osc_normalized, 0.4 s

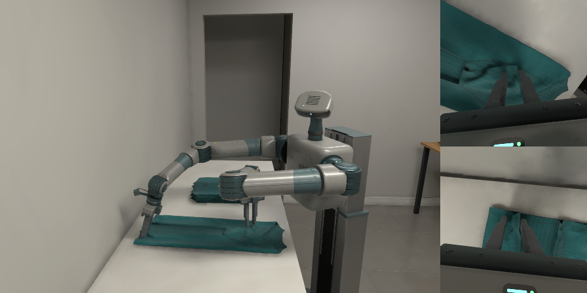R 810 -210 31, 28 -13 -95, -43 -90 0, 34. L 311 -116 43, 0 0 -100, -99 -15 0, 30. Base. Camera 864 1173 819, -29 -92 -27, -95 30 -1

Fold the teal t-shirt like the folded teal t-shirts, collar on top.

[-0.034, -0.045, 0.111, 0.000, 0.000, 0.000, 0.47, 0.003, -0.001, 0.090, 0.001, 0.001, -0.004, 0.54, 0.000, 0.000, 0.000]
